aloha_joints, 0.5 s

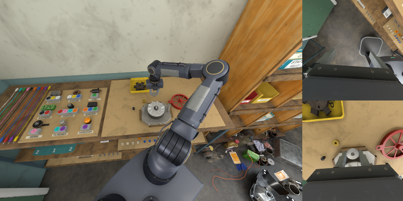R joints -104 -42 -111 99 -63 72 49, 411 -437 126, 1 0 -100, -60 -80 0, 39. L joints 21 -3 -6 94 -18 80 -25, 326 440 327, 0 0 -100, 0 -100 0, 110. Torso joints 582. Base. Head -43 52. Camera 27 -52 739, 45 -42 -79, -68 -73 0
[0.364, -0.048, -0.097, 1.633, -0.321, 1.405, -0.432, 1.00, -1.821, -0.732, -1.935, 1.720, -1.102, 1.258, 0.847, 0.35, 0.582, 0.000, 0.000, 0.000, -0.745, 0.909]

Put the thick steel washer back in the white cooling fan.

[0.364, -0.046, -0.097, 1.632, -0.321, 1.405, -0.431, 1.00, -1.533, -0.495, -1.691, 2.068, -0.950, 1.147, 0.935, 0.27, 0.582, 0.000, 0.000, 0.000, -0.745, 0.909]
